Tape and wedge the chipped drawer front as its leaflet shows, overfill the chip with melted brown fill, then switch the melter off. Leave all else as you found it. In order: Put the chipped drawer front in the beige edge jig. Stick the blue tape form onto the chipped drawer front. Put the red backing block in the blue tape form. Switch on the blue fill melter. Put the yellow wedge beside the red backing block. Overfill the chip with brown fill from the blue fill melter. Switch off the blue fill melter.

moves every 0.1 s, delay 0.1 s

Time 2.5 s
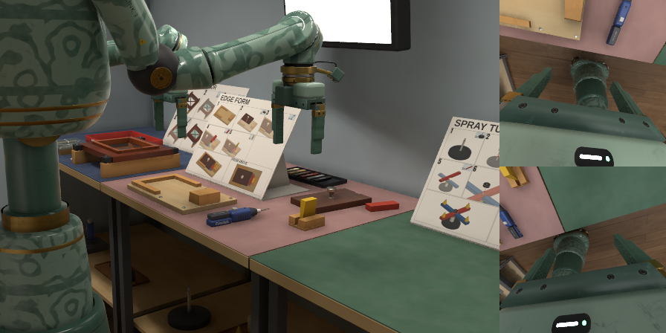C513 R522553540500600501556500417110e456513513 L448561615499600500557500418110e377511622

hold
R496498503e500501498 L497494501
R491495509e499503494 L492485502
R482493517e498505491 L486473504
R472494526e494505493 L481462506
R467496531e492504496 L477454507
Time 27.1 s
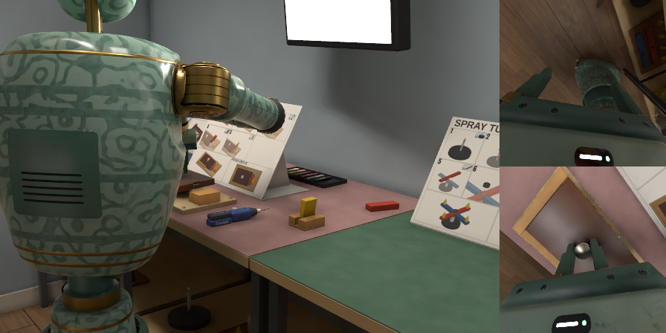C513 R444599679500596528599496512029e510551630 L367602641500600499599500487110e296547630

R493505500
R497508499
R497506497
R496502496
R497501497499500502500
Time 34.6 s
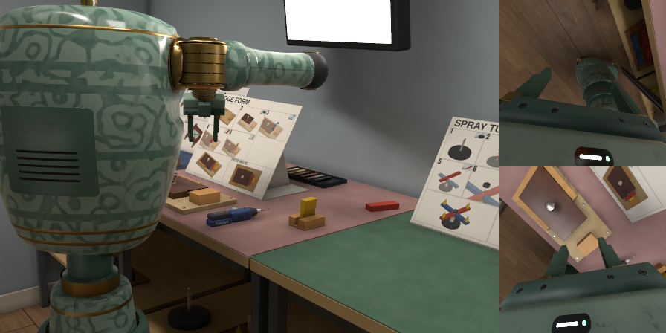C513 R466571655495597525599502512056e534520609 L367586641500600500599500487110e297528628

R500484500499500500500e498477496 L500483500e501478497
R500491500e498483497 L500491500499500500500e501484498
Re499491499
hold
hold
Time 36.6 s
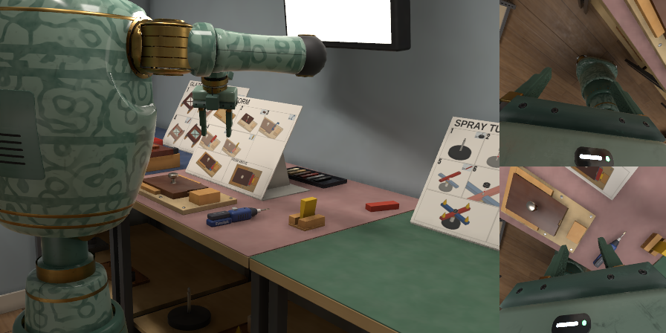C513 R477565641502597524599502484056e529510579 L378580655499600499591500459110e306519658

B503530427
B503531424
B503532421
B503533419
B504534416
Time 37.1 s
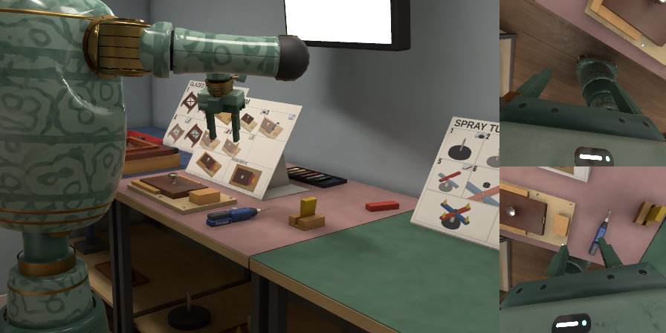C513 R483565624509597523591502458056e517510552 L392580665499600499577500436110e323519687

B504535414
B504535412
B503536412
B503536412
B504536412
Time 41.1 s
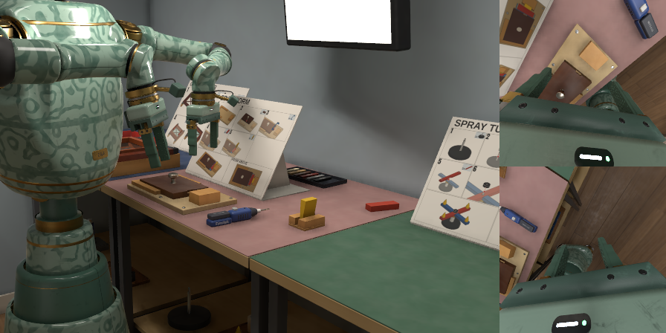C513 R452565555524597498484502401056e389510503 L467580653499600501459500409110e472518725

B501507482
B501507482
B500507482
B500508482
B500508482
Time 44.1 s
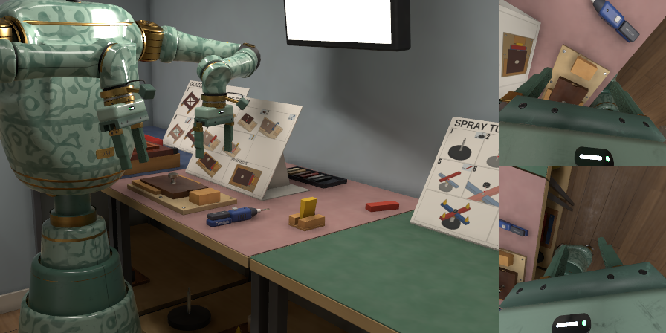C513 R440565550523597493464502407056e367510513 L475580643499600501441500419110e495518711

hold
hold
hold
hold
hold
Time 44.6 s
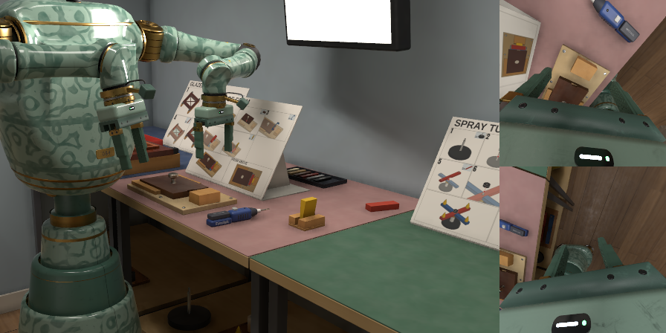C513 R440565550523597493464502407056e367510513 L475580643499600501441500419110e495518711

hold
hold
hold
hold
L512500500499494499460
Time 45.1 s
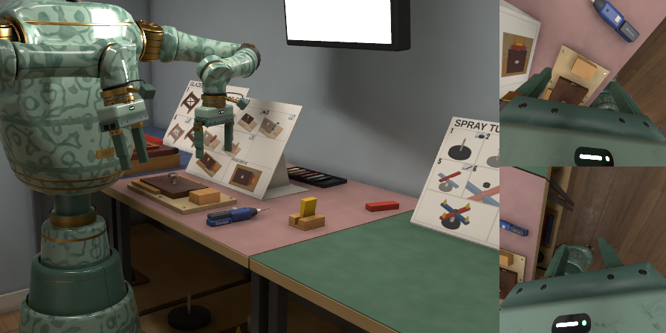C513 R440565550523597493464502407056e367510513 L475580643499600501441500419110e495518711

L526500500499487498460
L542500500499479497460
L552499500498473496460
L557499500498472495477
L557499501499473495500
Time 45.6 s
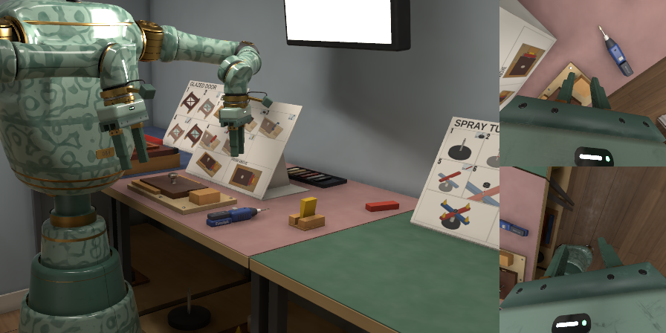C513 R440565550523597493464502407056e367510513 L494580643504600499471500404026e494517715

L553499502499475496500
L550499502499476496500
L548498502500478495500
L548498502500479495500
L548498504501480496500
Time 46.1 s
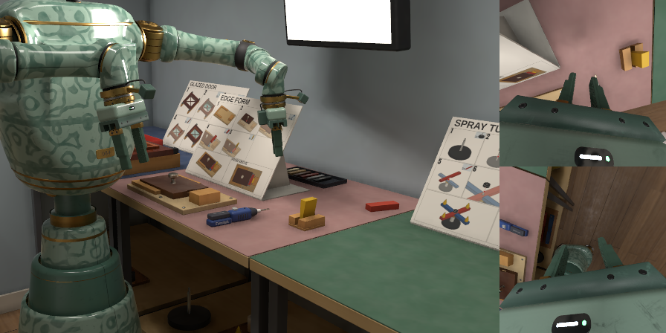C513 R440565550523597493464502407056e367510513 L521579644511599502514500401026e495516712

L548498505501480496500
L549498507501479496500
L550498508501479496500
L551498512502479496500
L552498516502480496500
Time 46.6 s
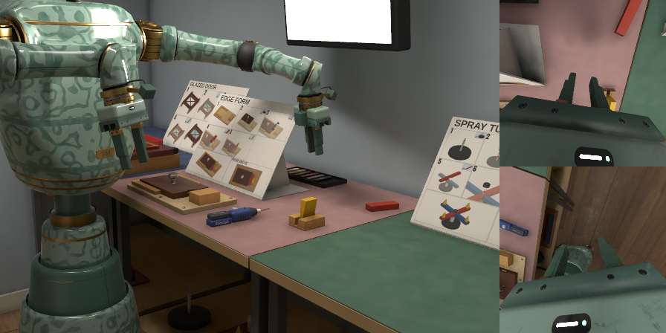C513 R440565550523597493464502407056e367510513 L544579647514599508547501412026e498516703

L551498523502480496500
L547498531502479496500
L535500541503480496500
L523502549503481497500
L509504552502483497500
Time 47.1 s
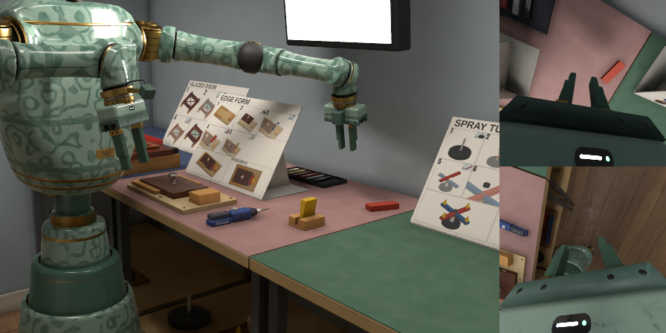C513 R440565549523597493464502407056e367510513 L569579664514597519578501437026e500516690

L499504552502484497500
L491505550503485498500
L487506547503486499500
L484506544502487499500e491496537
L482507543502488499500
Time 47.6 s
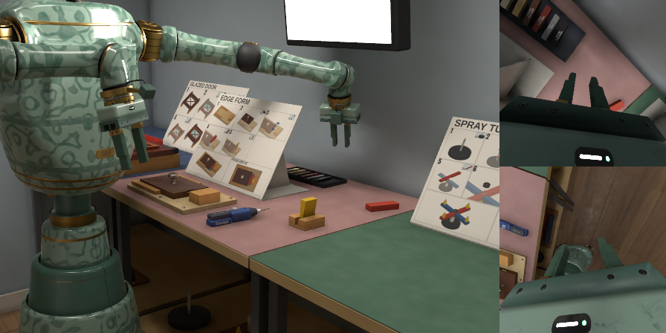C513 R440565550523597493464502407056e367510513 L568581688511596525591500459026e497517705

L480507543501488500500
L479507540501489500500
L486504526501493500500
hold
hold
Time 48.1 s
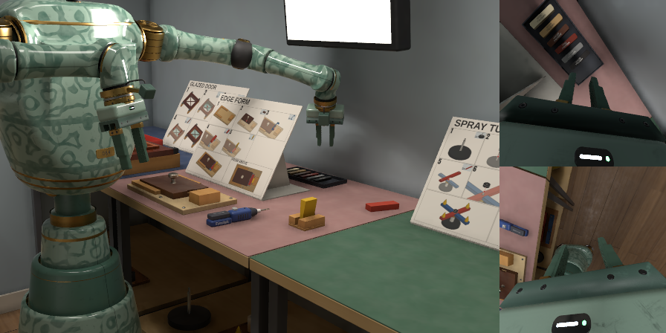C513 R440565550523597493464502407056e367510513 L558585708507595530598499478026e491515722

hold
L500499501
hold
L498502506500498500500
L495506515501496500500
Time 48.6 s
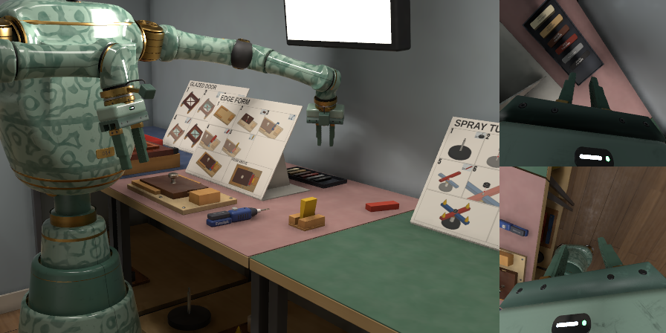C513 R440565550523597493464502407056e367510513 L558585708507595530598500478026e491515722

L490510527501494500500
L485512537501493500500
L480512543501491500500
L477511544502491500500
L475509542502492500500
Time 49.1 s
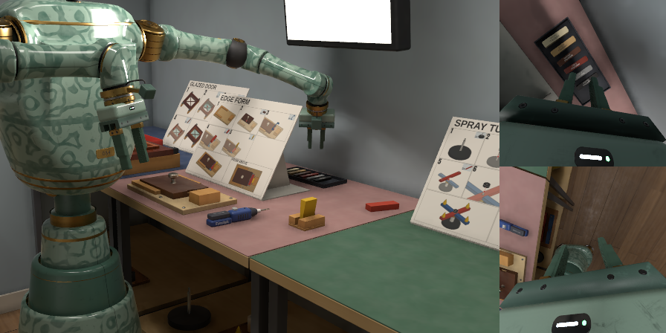C513 R440565550523597493464502407056e367510513 L551590725503595532600500491026e487515730

L474508542501492500500
L474507541501492500500
L473506540501492500500
L472506539501493500500
L472505538501493501500
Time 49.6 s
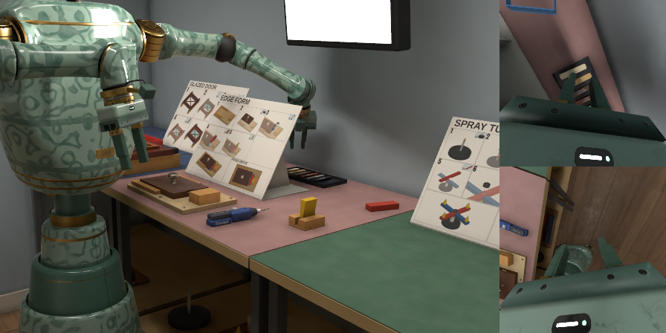C513 R440565550523597493464502407056e367510513 L537594746498594535600500505026e477511742

L472505537501494501500
L472505536501494500500
L471505536501494500500
L471504536501494500500e483491513
L474505533501495501500e485494510
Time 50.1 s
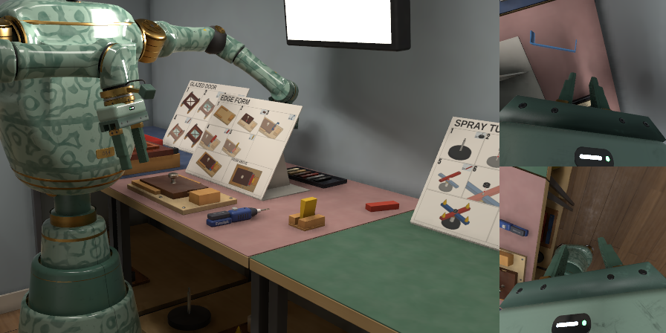C513 R440565550523597493464502407056e367510513 L523597766494593537599500516026e468505750

L480507526500496500500
L487506518
L493503508
hold
hold
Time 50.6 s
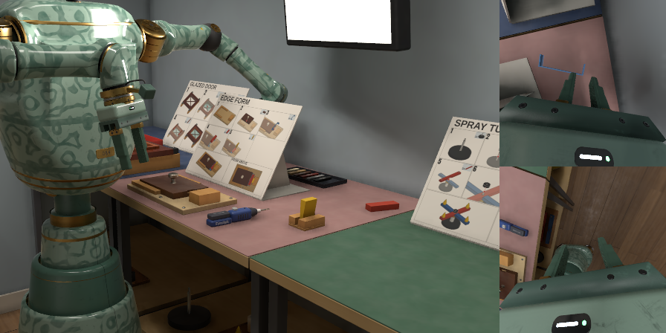C513 R440565550523597493464502407056e367510513 L515600775492593537598500521026e463503753

L500500500
hold
hold
hold
L500506505
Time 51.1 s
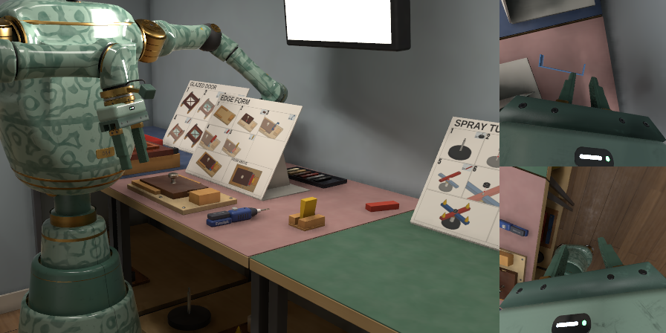C513 R440565550523597493464502407056e367510513 L515600775492593537598500521026e463503753

L499514509500500501500
L499521512500499501500
L499523513
L499520510
L499516505
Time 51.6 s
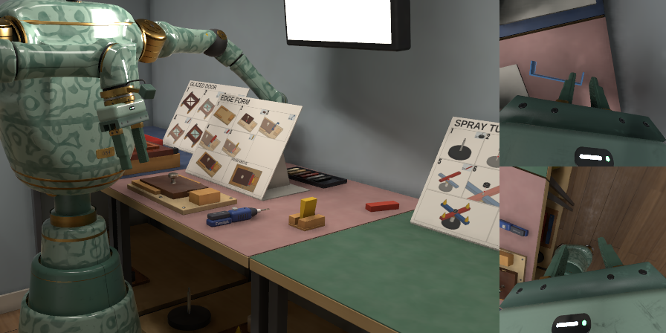C513 R440565550523597493464502407056e367510513 L515609781491593537598501522026e468507750

L499515502
L500513500
L500508500
hold
hold
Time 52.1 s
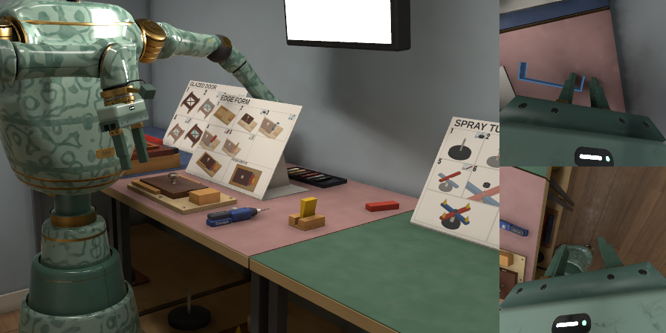C513 R440565550523597493464502407056e367510513 L515615781491593537598501522026e472512746

hold
hold
L500500500500500500474
hold
hold
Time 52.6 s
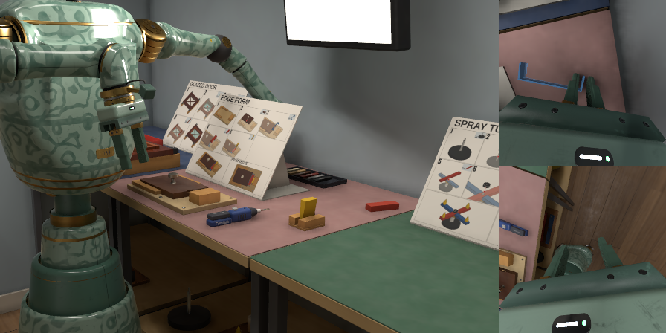C513 R440565550523597493464502407056e367510513 L515615781491593537598501522002e472512746

hold
hold
L500489499500501499500
L501478497
L503471492500501500500
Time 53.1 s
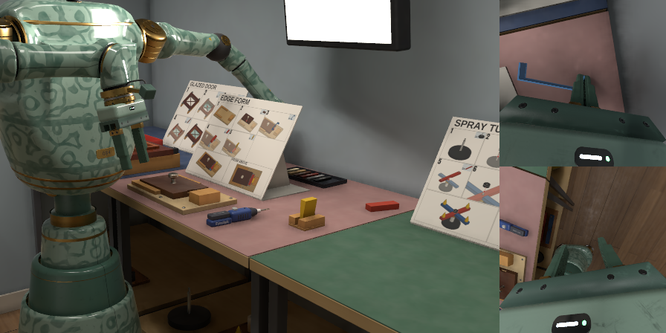C513 R440565550523597493464502407056e367510513 L515614781492593537598500521001e471511747

L506470486500502500500
L511472477500503500500
L516475470500503500500
L521480464500504500500
L526484460500505500500
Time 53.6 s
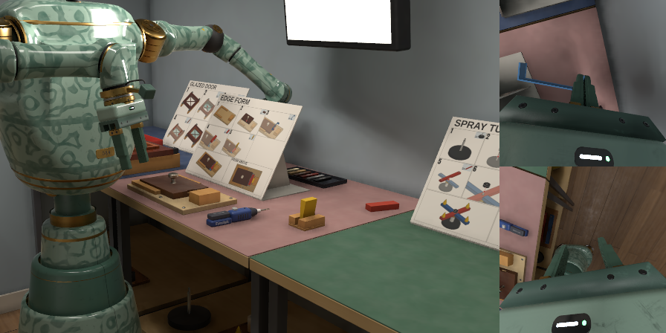C513 R440565550523597493464502407056e367510513 L520598770494593537599499516001e466504751

L529488458500506501500
L530490457500507501500
L530491457500507500500
L530491457500508499500
L529491456500508500500
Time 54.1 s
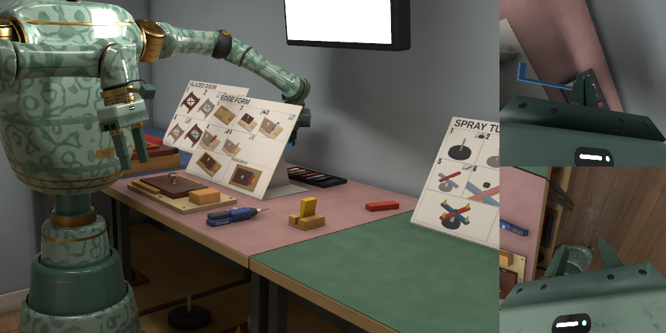C513 R440565550523597493464502407056e367510513 L534593750498593537600500506001e473509745

L528491455500508500500
L527491455500508500500
L527491455500509499500e521505473
L527491455500510499500
L526490455500510499500
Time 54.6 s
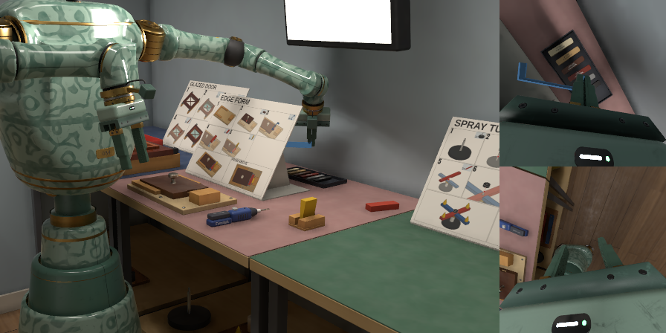C513 R440565550523597493464502407056e367510513 L551588725504593537599500489001e484514733

L525491455500511500500
L525491454500512500500
L524491453500514500500
L523491453500515499500
L522491452500516499500
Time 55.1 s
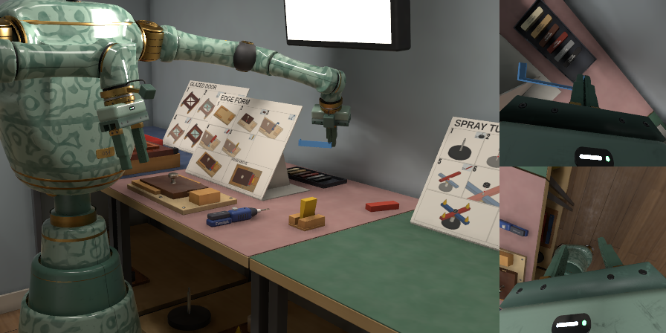C513 R440565550523597493464502407056e367510513 L563584703511593536595501470001e494517715

L520492452501517499500
L516493450500520499500
L511493449500522499500
L503494450500525499500
L495495450500527499500e502498493
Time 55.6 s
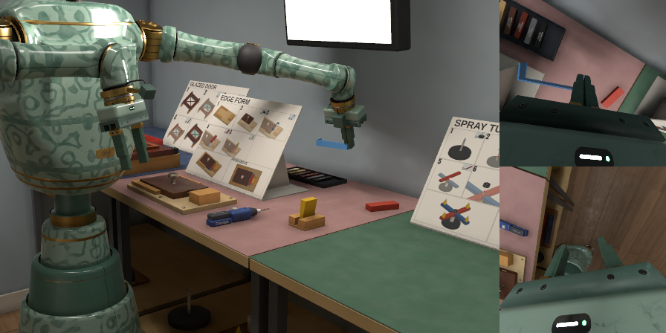C513 R440565550523597493464502407056e367510513 L573580674524593529577500437001e499518697

L486496453500530500500e500496504
L479497456500531500500
L471499461500533500500
L464501466500534500500
L460501471499534500500
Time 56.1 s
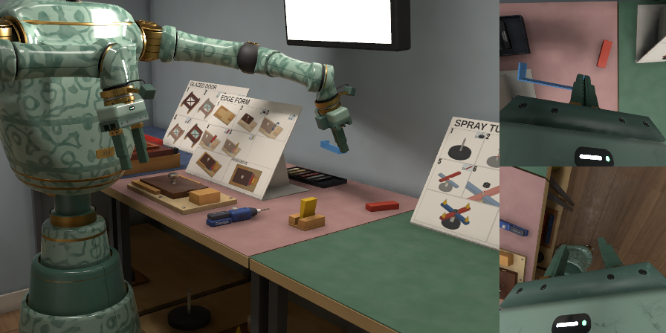C513 R440565550523597493464502407056e367510513 L565578653536592515537500407001e499517699

L458502474499534501500
L456502476500534501500
L455502477500534500500
L454502480500535500500
L453502482500535501500
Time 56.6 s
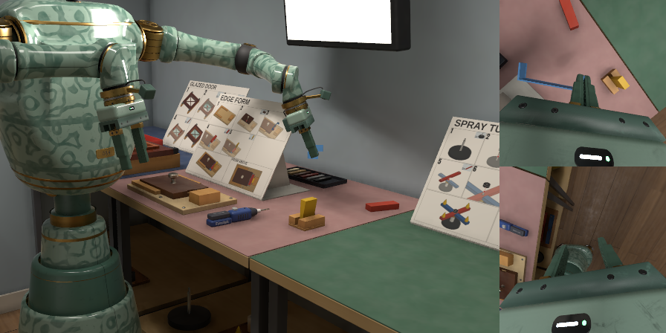C513 R440565550523597493464502407056e367510513 L543579638538592491476500403001e496518709

L452503485500534501500
L452504487500534501500e496498512
L451504488500535501500
L451503489500535500500
L450503490500535500500
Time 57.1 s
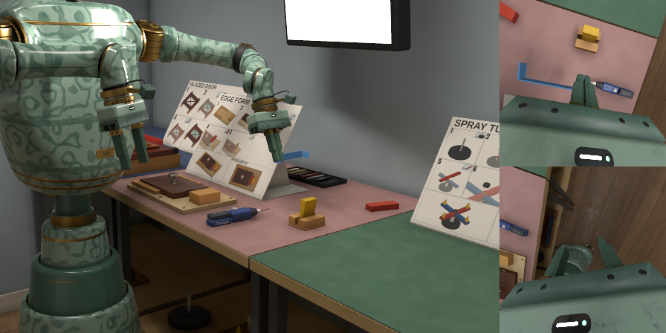C513 R440565550523597493464502407056e367510513 L516581629523592469419501441001e493519716

L449504490501535501500
L449504490501535501500
L448505491500534501500
L448505491500534500500
L448504492500535500500
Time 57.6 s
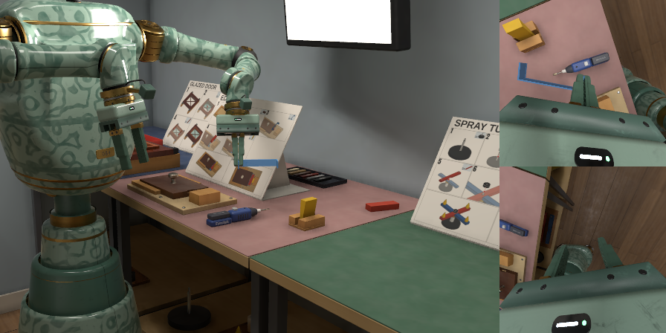C513 R440565550523597493464502407056e367510513 L489583623501592462400501501001e493521716

L447505492500535500500
L447505493500534500500
L447505494501534500500
L450505494501533500500
L458504495500528501500
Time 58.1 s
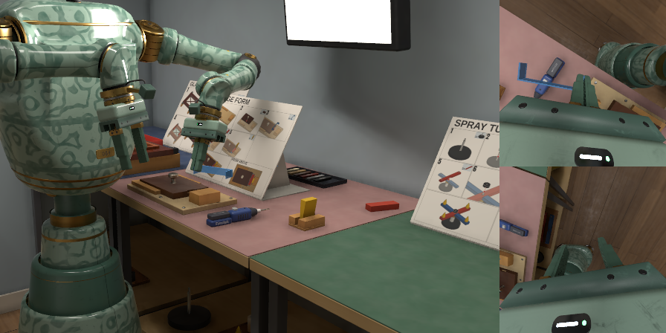C513 R440565550523597493464502407056e367510513 L462586619479593469420501560001e495526706

L469503497500521501500
L484501499500511500500
L494500500
hold
hold
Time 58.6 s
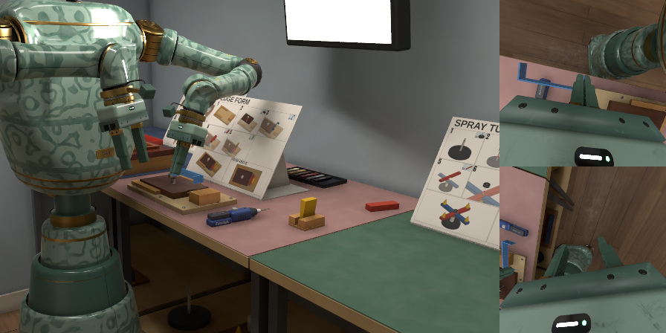C513 R440565550523597493464502407056e367510513 L451587618471593476437501578001e496529697

hold
B500499503
B501497508
B502495515
B503493521
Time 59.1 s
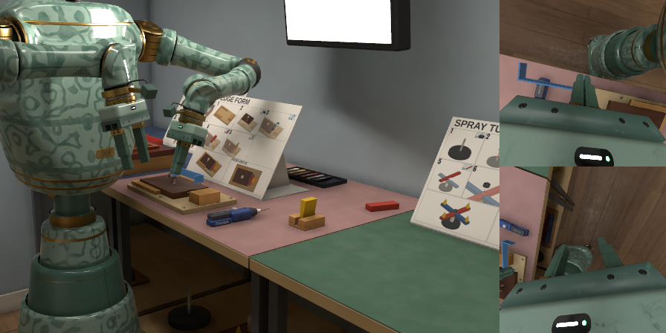C513 R441565550523597493465502406056e368510512 L451587618471593475436501577001e495529697

B503491527
B504488533
B505486539
B506485545
B507483550
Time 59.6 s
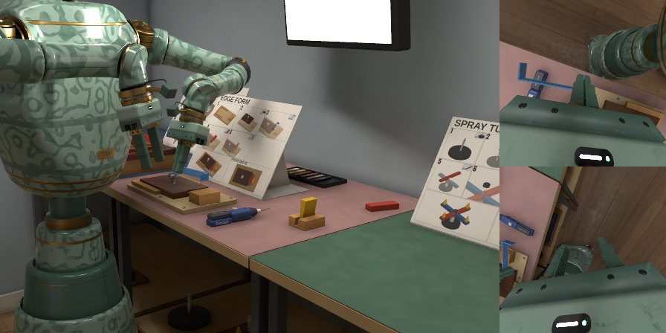C513 R451565552524597496477502403056e381510507 L452587622475593472427501569001e488529704

B507481555
B508479561
B509478564
B509477569
B510475573
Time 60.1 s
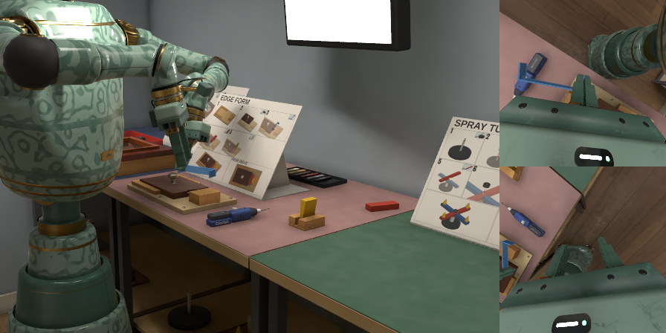C513 R467565559524597501498502400056e408510500 L453587627481593467414501552001e471529716

B511474576
B511473579
B511472582
B512471585
B512471586
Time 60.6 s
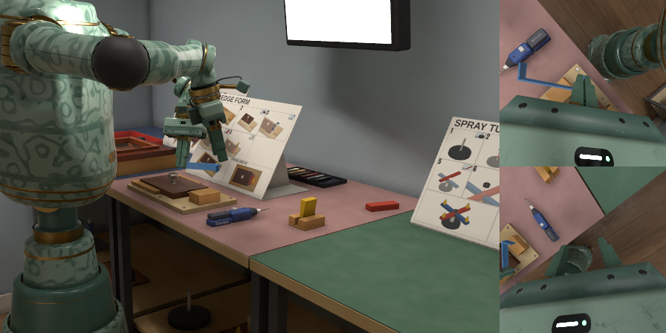C513 R485565574523597508527502404056e444510500 L452587636491593463403501525001e445529725

B512471586
B513470588
B513470588
B513470589
B512471588
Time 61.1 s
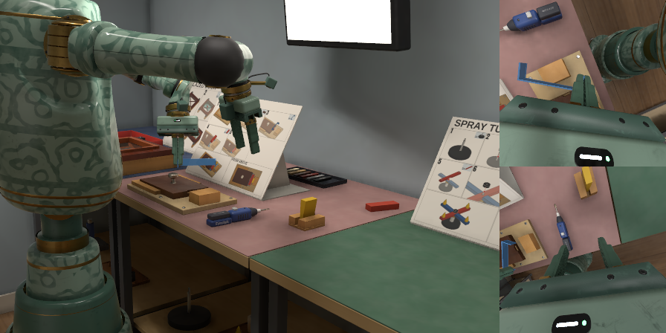C513 R499565596519597515556502417056e484510513 L449587644504593462400501493001e414529726

B512471587
B512471585
B512471584
B512472581
B511473578
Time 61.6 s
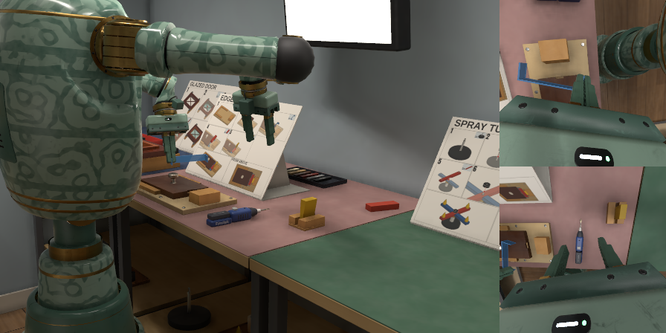C513 R506565620514597520579502438056e517510537 L444587650515593465407501463001e384529718

B510474576
B510476572
B510477568
B509478564
B508480559
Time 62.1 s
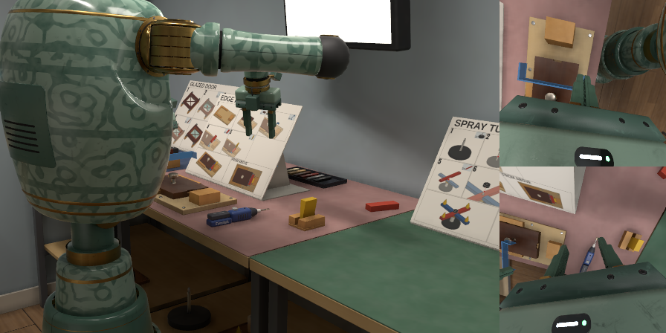C513 R506565642508597523592502461056e539510565 L438587655524593470420501440001e362529704

B507481554
B506483549
B506485544
B505487538
B504489533
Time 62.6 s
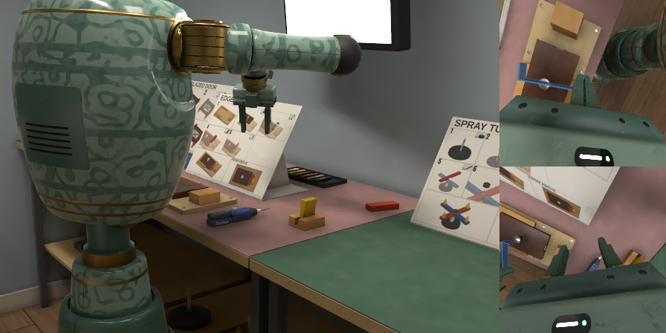C513 R502565656504597524598502479056e549510588 L433587656529593475433501426001e349529690

B503491526
B502493520
B502495514
B501498507
hold
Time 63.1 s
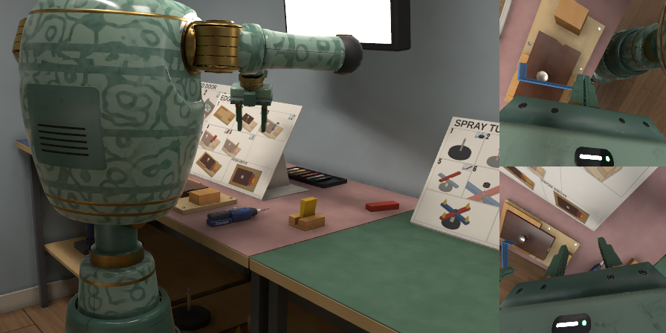C513 R500565662502597524599502487056e552510600 L431587657530593478439501421001e344529683

hold
hold
hold
hold
hold
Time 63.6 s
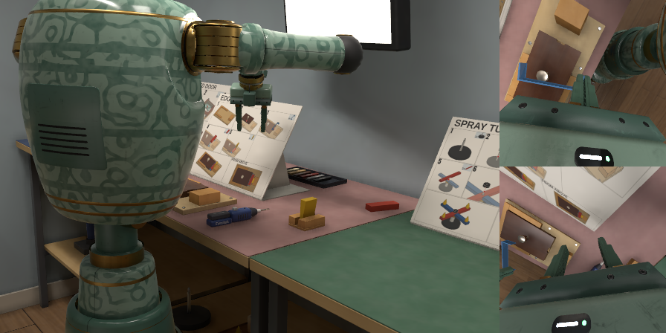C513 R500565662502597524599502487056e552510600 L430587657530593478439501421001e343529683

L506504496500502500500
L514510492500505500500
L523517488500508500500
L529521484500510500500
L532523481500511500500
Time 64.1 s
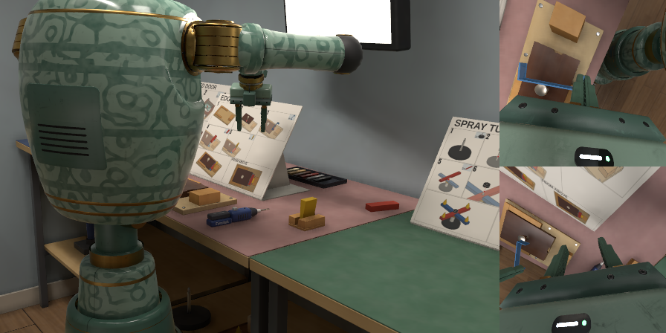C513 R500565662502597524599502487056e552510600 L437592653528593475432501426001e350533684

L531522481500511500500
L524518485500508500500
L516514490500505500500
L507508495500503500500
hold
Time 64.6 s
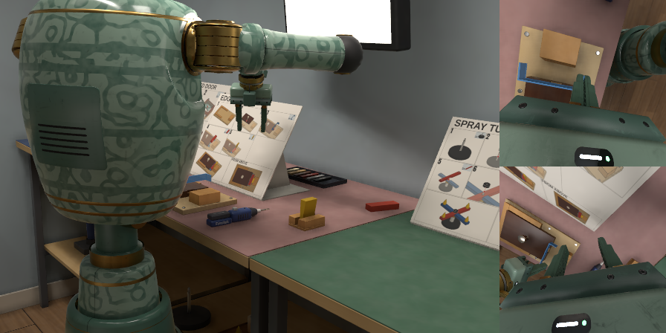C513 R500565662502597524599502487056e552510600 L450602646523593470422499437001e368541683

hold
hold
hold
L500507500
L499514500501500499500
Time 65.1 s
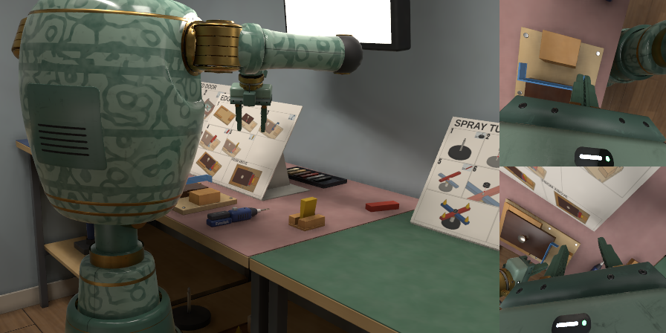C513 R500565662502597524599502487056e552510600 L450603646523593470422500438001e369541683

L499516500
L499515500
L500513500
L500511501
L499507502
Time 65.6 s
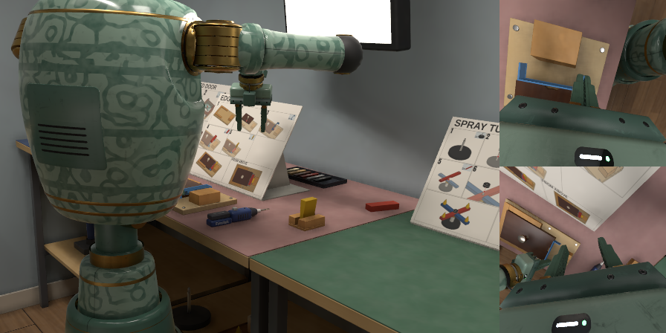C513 R500565662502597524599502487056e552510600 L450611646524593471422501438001e368546680

L498504502
hold
L499501500
hold
L499500500500500500514
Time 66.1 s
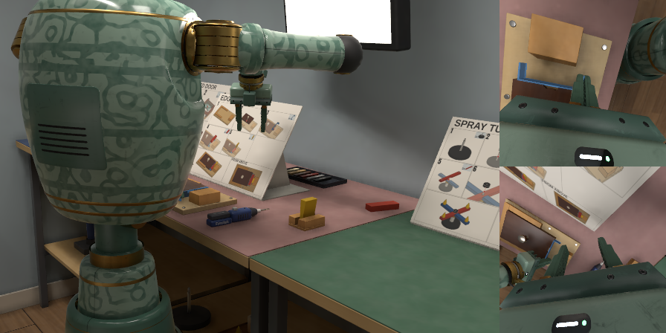C513 R500565662502597524599502487056e552510600 L449612647524593471422501438001e368547680

hold
hold
hold
hold
hold
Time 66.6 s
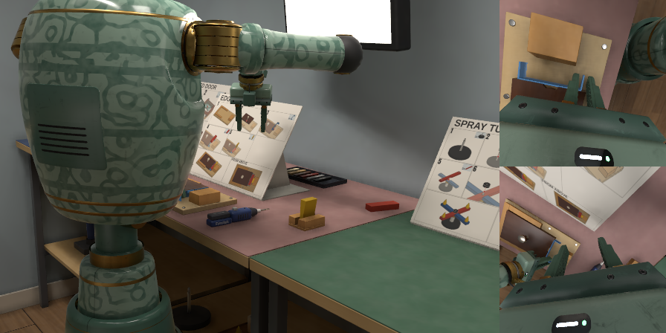C513 R500565662502597524599502487056e552510600 L449612647524593471422501438015e368547680

L500500500
hold
hold
hold
R509504496499499500500 L500490499
